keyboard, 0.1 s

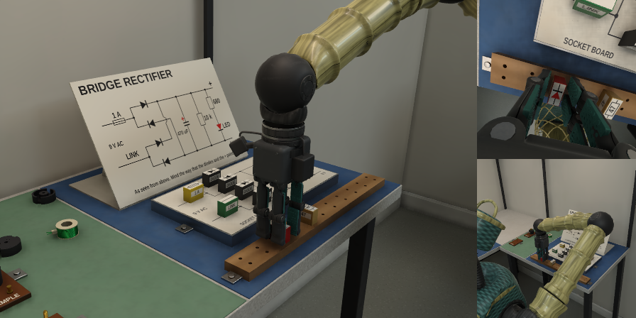R 73 390 709, 1 100 0, 64 0 77, 29. Camera 410, 1 36 93, 100 -2 0

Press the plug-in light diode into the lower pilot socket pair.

-
